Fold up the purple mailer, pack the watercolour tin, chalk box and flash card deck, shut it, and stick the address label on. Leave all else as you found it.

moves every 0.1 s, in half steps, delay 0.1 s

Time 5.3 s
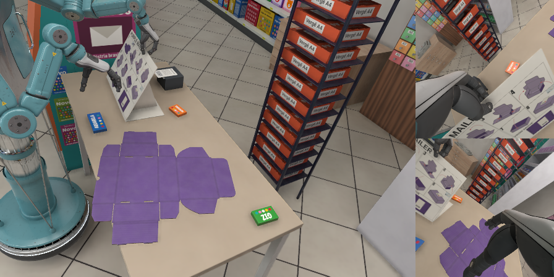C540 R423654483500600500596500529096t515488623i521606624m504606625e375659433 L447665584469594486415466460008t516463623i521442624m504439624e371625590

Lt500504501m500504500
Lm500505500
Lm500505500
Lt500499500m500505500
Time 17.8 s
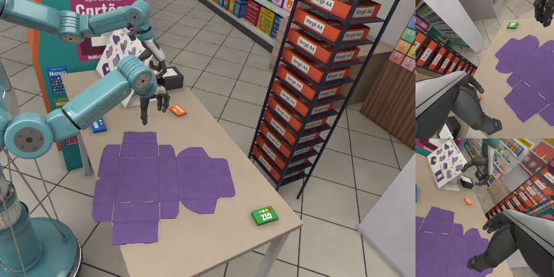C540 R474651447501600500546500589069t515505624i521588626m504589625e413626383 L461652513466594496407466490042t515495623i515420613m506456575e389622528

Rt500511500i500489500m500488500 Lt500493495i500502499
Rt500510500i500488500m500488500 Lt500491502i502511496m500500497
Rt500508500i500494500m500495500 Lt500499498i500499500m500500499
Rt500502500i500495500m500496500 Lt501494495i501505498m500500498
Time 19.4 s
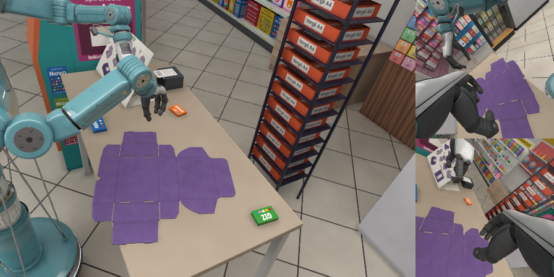C540 R474651447501600500546500589031t515524624i521569625m504569625e413626383 L440652494496600504454494589029t516484607i516423608m506456574e372616548

L452500472482532493500e475488519
L471498485489518496500e486494511
L489500494e493498505
hold
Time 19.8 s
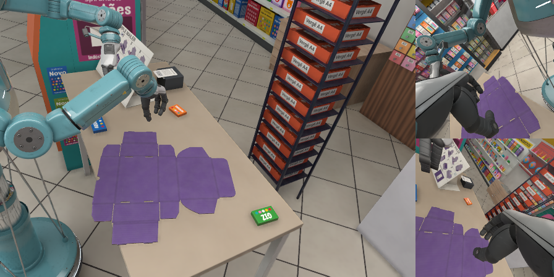C540 R474650447501600500546500589031t515524624i521569625m504569625e413627383 L430652488502600493477507597029t516484607i516423608m506456574e367613552

hold
hold
hold
R500506500 L500506500e500512498
R500516500e502518498 L500516500e501526496
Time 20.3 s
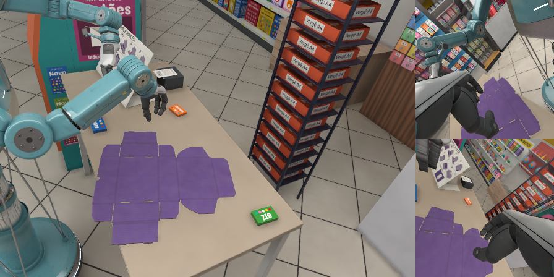C540 R474651447501600500546500589031t515524624i521569625m504569625e413627383 L430652487502600492478509597029t516484607i516423608m506456574e367613552

R500528500e502530498 L500526500e501540496
R500536500e504540497 L500534500e502548498
R500544500e504548497 L500544500e502554498
R500552500500500502500e504552497 L500554500e502558498
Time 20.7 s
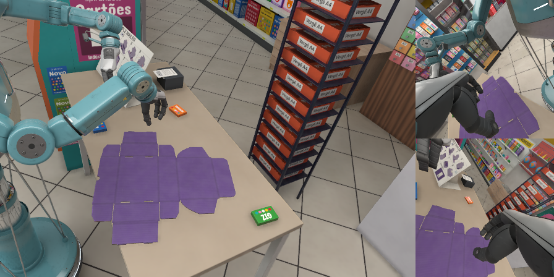C540 R474655447501600500546500589031t515524624i521569625m504569625e413632383 L430656487502600492478508597029t516484607i516423608m506456574e367620552

R502554500e504552497 L502554500e502556498
R502550500e504552497 L500550500e502554500
R500546502e504552497 L500544500e502552502
R500544502e506552497 L500544500e504550501
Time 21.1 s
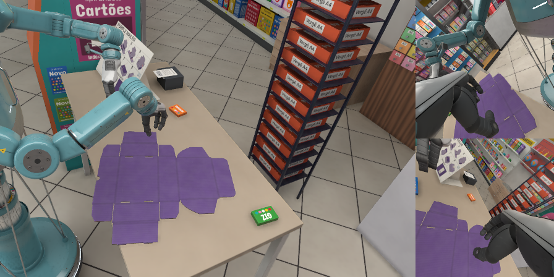C540 R475667447500600500546500589031t515524624i521569625m504569625e414643382 L430668487502600492478509597029t516484607i516423608m506456574e367632552

R500544500e506552497 L500544500e504550501
R500544500e506552497 L500544500e504550501
R500542500e506552497 L500542500498500502500e504548501
R500544500e506552497 L500544500e505548503
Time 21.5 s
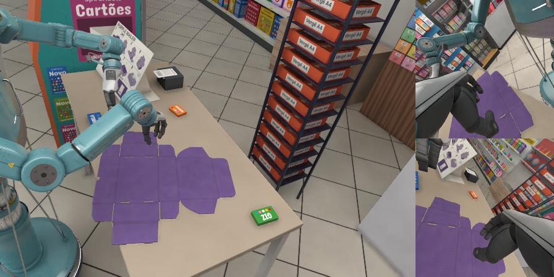C540 R475677447500600500546500589031t515524624i521569625m504569625e415654382 L430678487502600492478508597029t516484607i516423608m506456574e367643552

R502544500e506552497 L500546500500500500500e503548504
R500544500e507552497 L500544500e503548504
R500542500e507552497 L500542500e505548503
R500544500e507552497 L500542500e505548503
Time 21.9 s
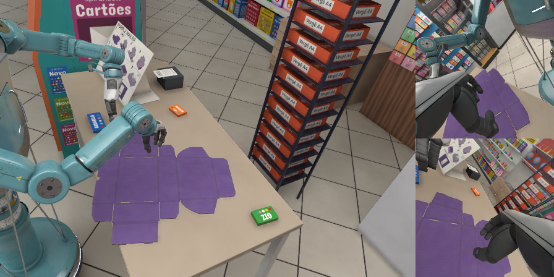C540 R475686447500600500546500589031t515524624i521569625m504569625e417665381 L430687487501600491478509597029t516484607i516423608m506456574e368653553

R500544500e507552497 L500544500e505548503
R500542500e507552497 L500544502e505548503
R500542500e507552497 L500544500e505548503
R500542500e509550496 L500542500e505546505
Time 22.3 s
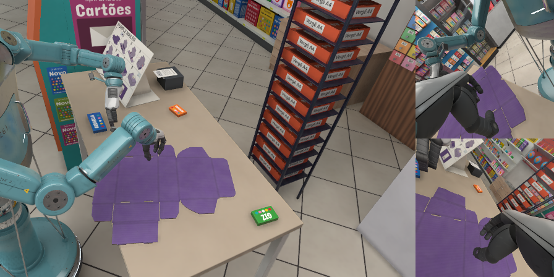C540 R475695447500600500546500589031t515524624i521569625m504569625e418676380 L430696487501600491478509597029t516484607i516423608m506456574e369663553

R500542500e509552496 L500542500e505546505
R500542500e509552496 L500542500e505548505
R500542500e509552496 L500542500e505548503
R500538500e511550496 L500538500e505546505
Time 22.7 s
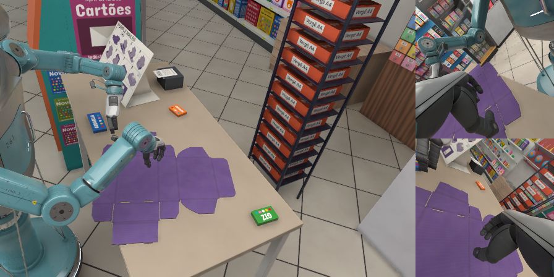C540 R475704447500600500546500589031t515524624i521569625m504569625e420687380 L430705487501600491478509597029t516484607i516423608m506456574e370673554

R498530500e513548495 L498532500e507542507
R498520500e513536495 L498522500e505534505
R500510500e507518497 Le502520502
R500502500
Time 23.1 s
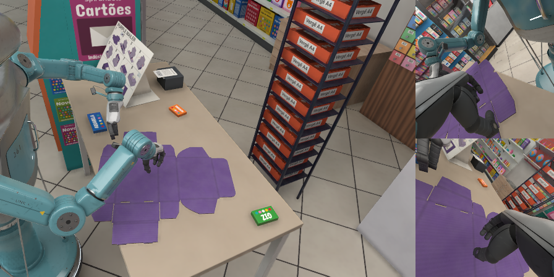C540 R474711447500600500546500589031t515524624i521569625m504569625e423697379 L430712487501600491478509597029t516484607i516423608m506456574e371682556

hold
R500502500500500500500
hold
hold
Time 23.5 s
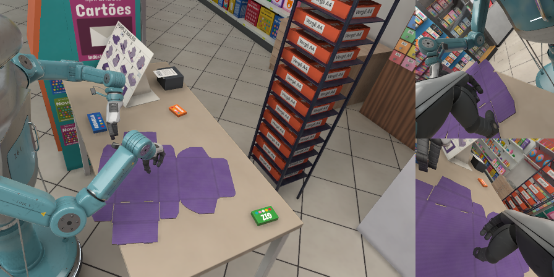C540 R474710447500600500546500589031t515524624i521569625m504569625e424697379 L430712487502600491478509597029t516484607i516423608m506456574e371683556

R498540500e498506476 L500516500
R496576503e496508456 L500528498500500498500
R498576500500500500500e498506458 L500534498
R500550500e501500471 L500534500
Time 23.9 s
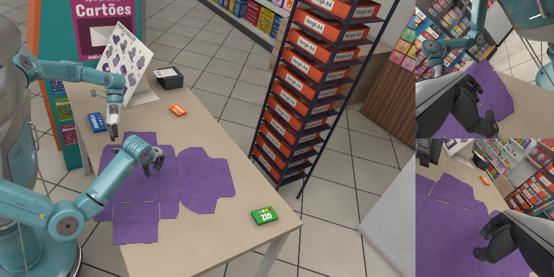C540 R474718447500600500546500589031t515524624i521569625m504569625e423698374 L430715487502600491478509597029t516484607i516423608m506456574e370684555

R500534500e497502484 L498536500
R500528500e495506493 L500532498500502500500
R500520498 L500520500
R500520498
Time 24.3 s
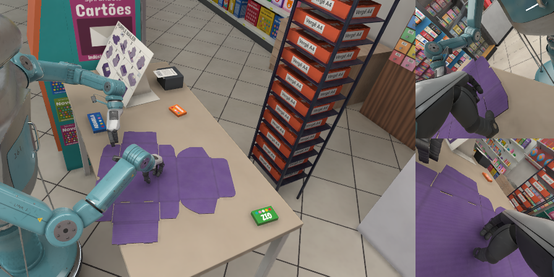C540 R474725447501600501546499589031t515524624i521569625m504569625e423698371 L429721487502600491479509597029t516484607i516423608m506456574e368686555

Rt500501501 L502502502
hold
hold
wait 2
Rt500501500i500501500 L504502501
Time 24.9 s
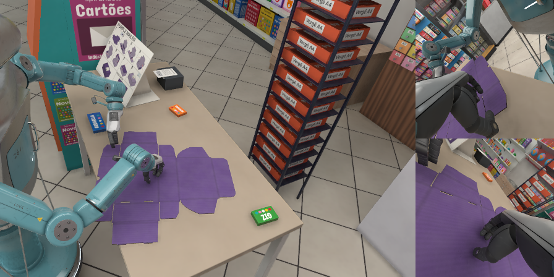C540 R474725447500600500546500589030t515524625i521569625m504569625e424697371 L429722487502600491479509597029t516484607i516423608m506456574e368686554

hold
hold
hold
R500526498 L502516500
R500530498 L502532500
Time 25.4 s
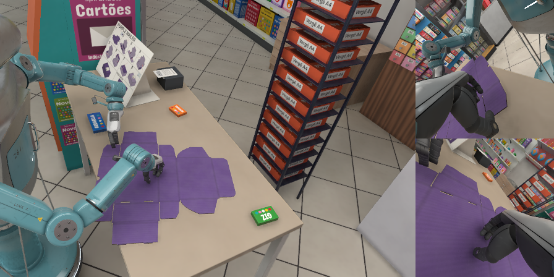C540 R474725447500600500546500589030t515524624i521569625m504569625e424697371 L430723487502600491479509597029t516484607i516423608m506456574e368686554

R500534498 L502538500
R500538498t500502500i500501501 L502530500
L502518500
hold
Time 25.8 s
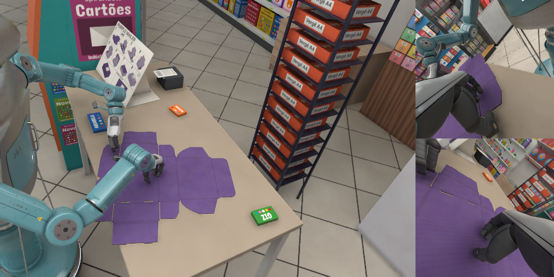C540 R474725448501600500546500589031t515523624i521569625m504569625e424697371 L429729487502600491479509597029t516484607i516423608m506456574e367689553

Ri501503500
Rt500504500
hold
R497538496t500504501i500503501
Rt500504500i499499500m500499500
Rt500509498i499495499m500497499 L504502501
Rt501512498i500493499m500496499 L507502503
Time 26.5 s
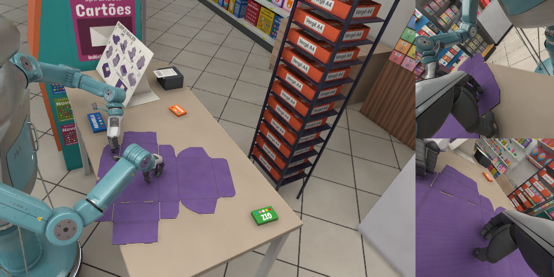C540 R474725448500600500546500589031t515523625i521569625m504569625e424697371 L429729487502600491479509597029t516484607i516423608m506456574e367689553

Rt501510498i500494499m500498499
hold
Rt501507499i499500500m500501500
Rt501505500i500502501
Rt501504500m500502501 L504502497
Rt501503500i500503501 L503502493
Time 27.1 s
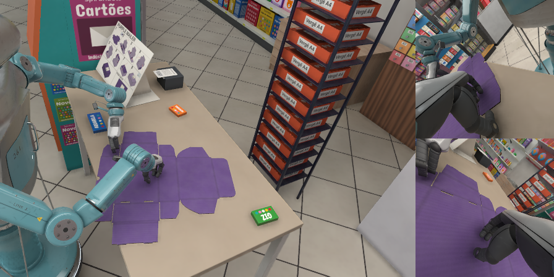C540 R474725447500600500546500589026t515524624i521564624m504567624e424697371 L430729487502600491479509597029t516484607i516423608m506456574e367689553

L504504489
Rt500502500 L506504489
Ri500504500 L506504491
Ri500505501 L505504493t500499500
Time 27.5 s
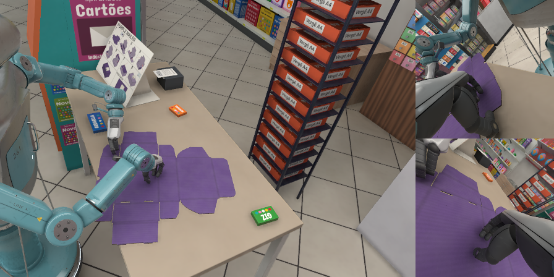C540 R474725448500600500546500589027t515524624i521564624m504567625e424697371 L430730485502600491479509597030t516484607i516423608m506456574e368690552

Rt501504500i500503500
Rt501507500i500500501m500499500
Rt501511499i500498500 Lt499498499
Rt501513498i500497499m500498499 Lt499497499
Rt501511499i500498500m500499500
Rt501508499i500501500m500501500
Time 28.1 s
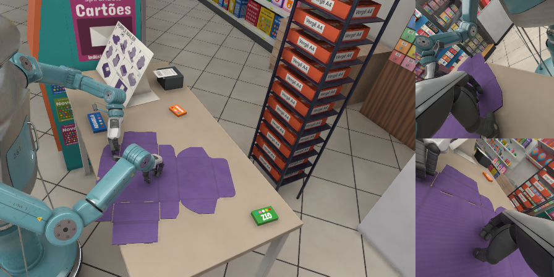C540 R474725448500600500546500589026t515524624i521564624m504566624e424697371 L430729485502600492479509597031t516485607i516423608m506456574e369690552

Rt500499501i500507501m500504501 Lt499497499
Ri500508502 Lt499496499
Rt501499501i500508502 L503498495498498502500
R504504499500500500500 L504502499500500500500
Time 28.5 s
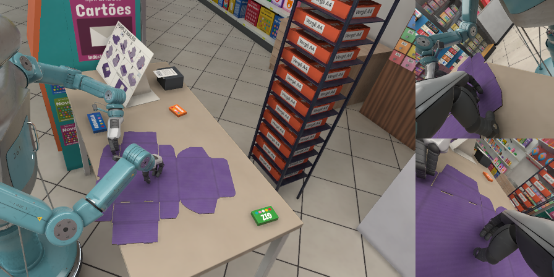C540 R474725448500600499546500589028t514524624i521566624m504568625e424697371 L430729485502600492479509597030t516485607i516423608m506456574e369690552

Rt501501501i501508501 Lt499496498
Ri501508501
hold
hold
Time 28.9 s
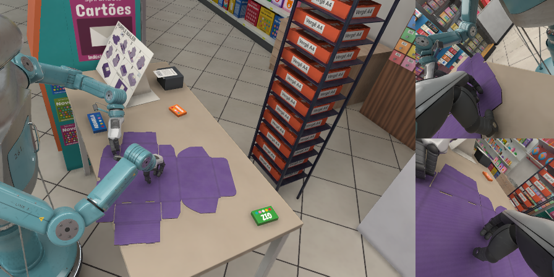C540 R475725447500600499546501589031t515524625i521570625m504570625e424697371 L430730485502600492479508597027t516482606i516423608m506456574e369690552

Lt500501500
R498510500i500501500
R496526499t501501499 L499496496498500502500
R495538497500500502500i500499500 L499492494t500501500
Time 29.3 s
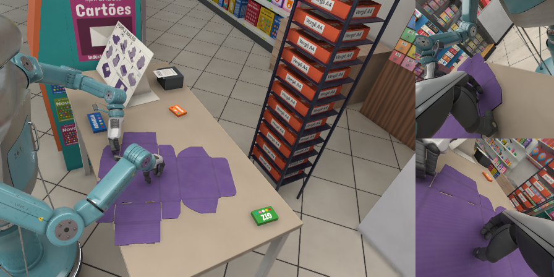C540 R475725448501600500546500589032t515524625i522573626m504570625e424697371 L430730485503600492479509597027t515482606i516423608m506456574e369690552

R495538495 L500490492
R495538493i500498501 L502488491
L504482491t501500500
Ri500497500 L504478489
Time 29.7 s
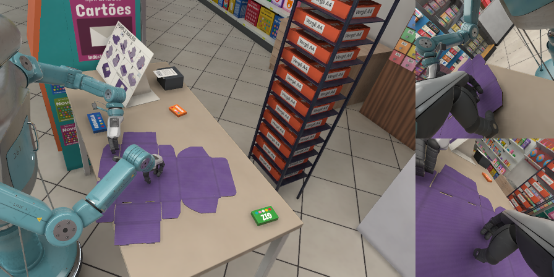C540 R474725448501600501546499589033t514523624i521573625m504570625e423698371 L430728484502600491479509597029t515484607i516423608m506456574e369689552

R493538493t502503501i500496500 L504478487
Rt503503501 L504480487
Ri500495500 L504480487t500497499
Ri500494499 L503482485
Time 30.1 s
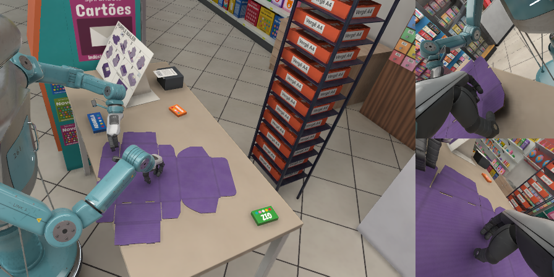C540 R474725447501600501546498589033t514524624i521573626m504570625e423698370 L430722482502600491479509597031t516485608i516423608m506456574e372689552

R495538493i500493499 L503482483t500497498
Rt504503500i500492498 L503486485t500497498
Rt504502501i500492499 L504494489
Rt505502501i500493499 L503500493t500498499
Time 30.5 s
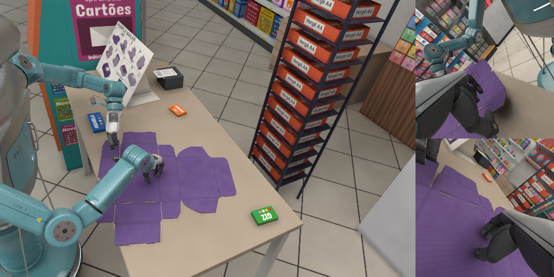C540 R474725447501600501546499589031t514525624i521571626m504570625e423698370 L430718480502600492479509597029t516484607i516423608m506456574e374688551

R495536497 Lt500498499
Rt505499501
Ri500499500 L504502501
Rt505498501i500501500 L501500514498500500500
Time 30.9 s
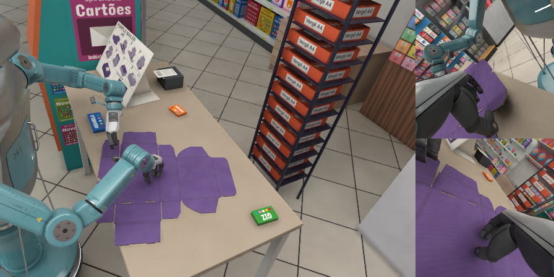C540 R474725447501600500546500589026t514527624i521565625m504570625e423698370 L431718480502600492479509597028t516483606i516423608m506456574e374688551

L496498533496498499500
Rt505497501i500502500 L494516542t500502501
Ri500503500 L497542537
Rt506496501 L500556522
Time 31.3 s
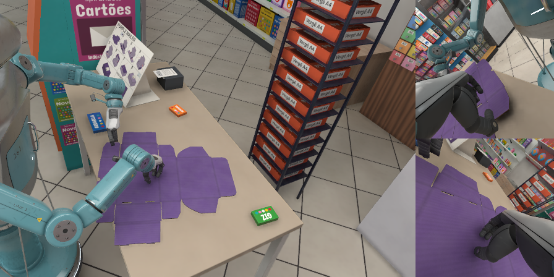C540 R474725447501600500546500589026t514527624i521566625m504570625e423698370 L430718485503599490478511597027t516482606i516423608m506456574e370686554

Ri500503500 L503554506
Rt506495502i500503501 L505538485
Ri500503501 L506520468
Rt506495502i500503501 L507502464
